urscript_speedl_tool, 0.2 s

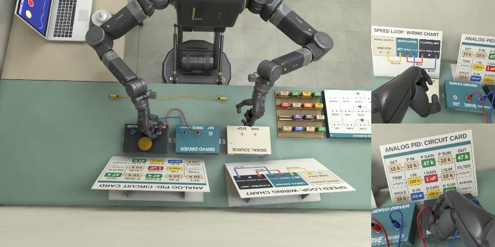R -82 1166 270, 64 71 -30, -39 -3 -92, 3, tips 17 33 107, 18 58 108, 7 45 63, -10 43 56, -22 42 51. L 255 1070 312, -60 77 -23, -35 0 94, 14, tips 17 -26 107, 17 -68 108, 6 -43 74, -10 -40 66, -22 -39 60. Base. Camera 2066, 3 97 26, 100 -3 0

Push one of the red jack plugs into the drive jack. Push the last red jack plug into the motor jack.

speedl(in_tool([-0.007, 0.000, 0.006, 0.00, 0.00, 0.00]), a=5) # right
rq_move(255) # right
set_thumb([0.000, 0.005, -0.003]) # right
set_index([0.000, 0.000, 0.000]) # right
set_middle([0.000, 0.000, 0.000]) # right
set_ring([0.000, 0.000, 0.000]) # right
set_little([0.000, 0.000, 0.000]) # right
speedl(in_tool([0.000, 0.000, 0.000, 0.00, 0.00, 0.00]), a=5) # left
rq_move(217) # left
set_thumb([0.000, 0.000, 0.000]) # left
set_index([0.000, 0.000, 0.000]) # left
set_middle([0.000, 0.000, 0.000]) # left
set_ring([0.000, 0.000, 0.000]) # left
set_little([0.000, 0.000, 0.000]) # left
set_base([0.000, 0.000, 0.00])
